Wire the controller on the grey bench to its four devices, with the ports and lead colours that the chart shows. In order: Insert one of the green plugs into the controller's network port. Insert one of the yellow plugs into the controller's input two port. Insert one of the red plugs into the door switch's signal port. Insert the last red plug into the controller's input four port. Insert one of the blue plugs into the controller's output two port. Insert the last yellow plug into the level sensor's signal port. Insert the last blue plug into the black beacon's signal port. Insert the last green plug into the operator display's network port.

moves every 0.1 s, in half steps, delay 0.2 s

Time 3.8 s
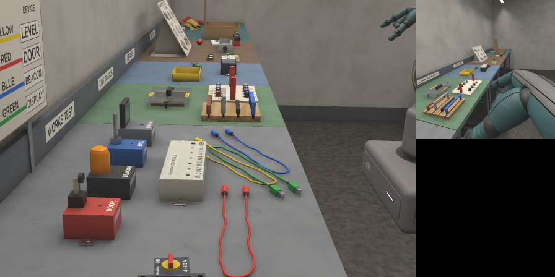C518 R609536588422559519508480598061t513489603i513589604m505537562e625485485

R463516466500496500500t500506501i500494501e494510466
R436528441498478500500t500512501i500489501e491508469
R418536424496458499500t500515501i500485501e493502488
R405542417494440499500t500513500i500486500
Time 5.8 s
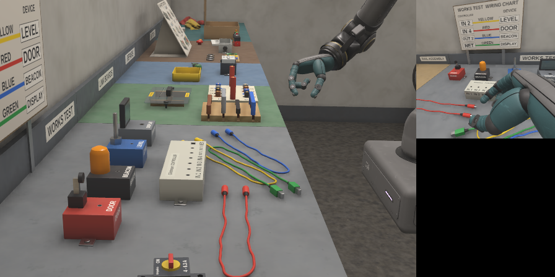C518 R547564527492563423400496507015t512520604i513558606m505537563e600483515

R412566416503440497500
R435566439502460499500
R460558463500480498500
R483536485
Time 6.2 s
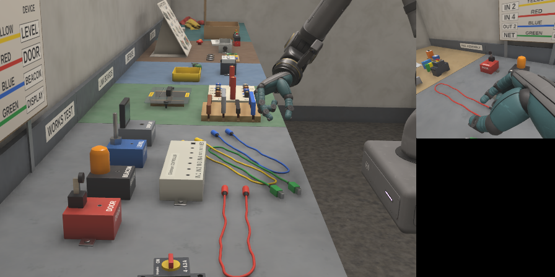C518 R533573513524564427405500468015t512520605i513558606m505537563e582490519

hold
hold
hold
R500500502
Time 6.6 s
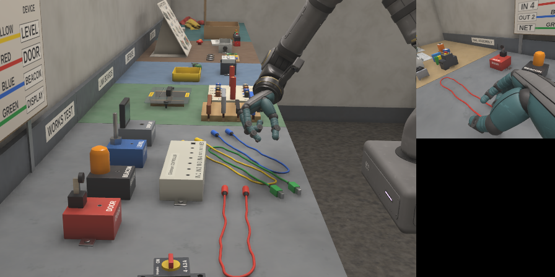C518 R529580509528564428407500464015t512520605i513558606m505537563e578493520

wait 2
R506522500
R513548497
R522582495500498500500
R526600494
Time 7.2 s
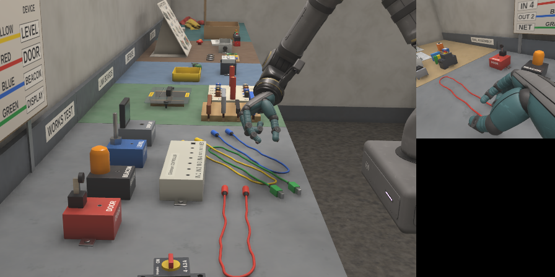C518 R530583509528564428407500464015t512520605i513558606m505537563e577494521

R526598494
R520582495
R511562497
R505546497
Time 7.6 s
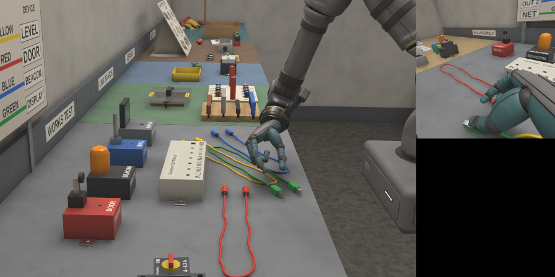C518 R534598508528564428407500463015t512520605i513558606m505537563e569502526

R502528499
hold
R500504500
hold
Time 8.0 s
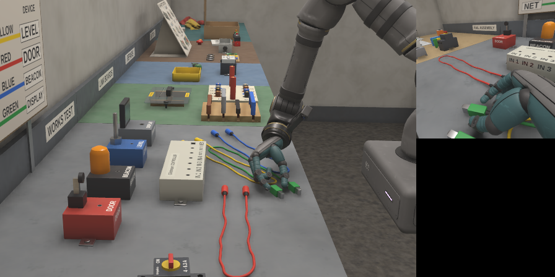C518 R535604508528564429407500463015t512520605i513558606m505537563e567506528

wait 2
R501498502503500503500t500506500i500494500
R505496505505502503500
R505498505505502503500t500506500i500494500
R503498503t500505500i500493500
